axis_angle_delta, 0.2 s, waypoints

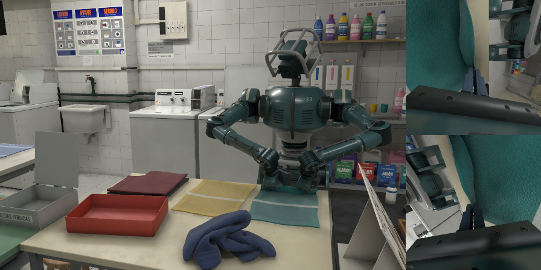R 358 -56 855, -64 0 -77, 77 -1 -64, 4. L 352 85 853, -64 -1 -77, -74 32 60, 4. Base. Camera 1801 116 1397, -93 -31 -22, -31 95 -2

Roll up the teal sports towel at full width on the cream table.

right position: 0.7 0.0 -0.1; rotation: 0.07 1.00 0.00 4.6; gripper: 0.2
left position: 0.7 0.1 -0.1; rotation: -0.44 0.75 -0.49 6.2; gripper: 0.3
base: 0.0 0.0 0.0
